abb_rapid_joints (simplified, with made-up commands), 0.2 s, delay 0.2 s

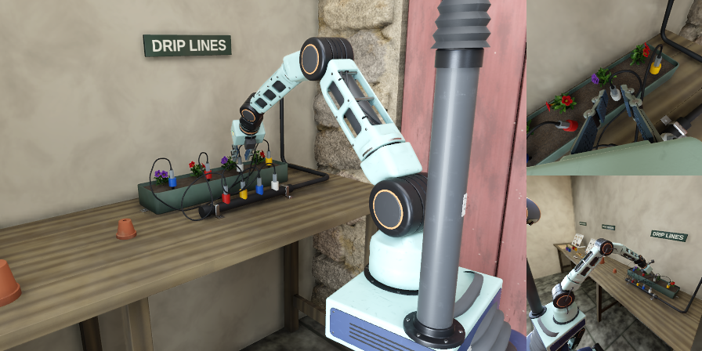R joints 19 39 1 79 -40 18 47, 755 -294 137, 63 -41 -66, -54 -84 1, 32. Torso joints 243. Base. Camera -280 740 471, 65 -71 -27, -75 -67 -2
MoveAbsJ [18.7,38.8,0.9,79.3,-40.0,18.3,47.2], v10, fine, tool0;
g_MoveTo 31.8;
Set_torso [243.2];
Set_base [0.0,0.0,0.0];

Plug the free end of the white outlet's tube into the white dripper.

MoveAbsJ [17.5,27.8,1.2,88.4,-38.9,20.7,46.7], v300, fine, tool0;
g_MoveTo 69.8;
Set_base [0.0,0.1,0.0];
